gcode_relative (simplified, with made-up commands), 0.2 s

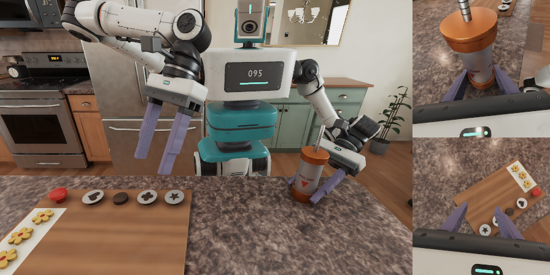R 442 -323 195, 30 -37 -88, -79 -62 -1, 73. L 403 77 21, 23 -76 -60, -96 -29 0, 65. Base. Camera 783 -273 411, -88 15 -45, 17 99 0

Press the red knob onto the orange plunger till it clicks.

T1 G91 G1 X-3.7 Y-52.7 Z-11.7 A-2.4 B-1.4 C1.4 S68.6
T2 G91 G1 X0.0 Y0.0 Z0.0 A0.0 B0.0 C0.0 S55.1
